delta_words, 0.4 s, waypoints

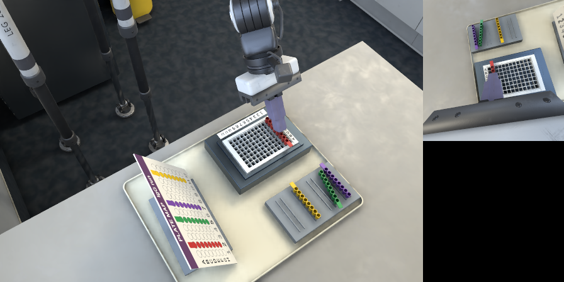R 135 605 409, 29 84 -46, -84 0 -54, 0. Camera 679, 0 85 52, 100 0 0

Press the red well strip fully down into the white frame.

R down 14 near 2
